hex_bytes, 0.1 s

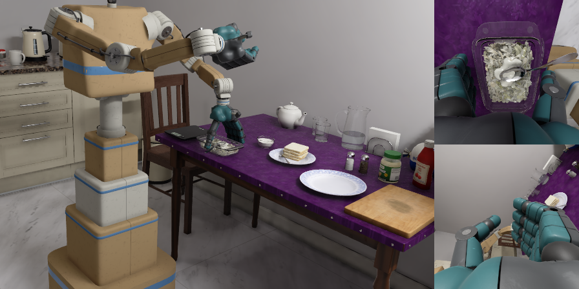R 100 202 1735, 50 11 86, 29 92 -28, 26, tips 0 -28 180, 43 24 184, 14 24 184, -14 24 184, -43 24 184. L 67 709 2193, 5 100 -5, -73 0 -68, 156, tips 0 97 180, 43 -94 183, 14 -94 183, -14 -94 183, -43 -94 183. Camera 765, 2 32 95, 100 -6 0

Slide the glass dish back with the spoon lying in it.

800800800800800800D5B80080080080080080080080080080080080080080080080880478780780980D000800800800800800800800800800800800800800800800
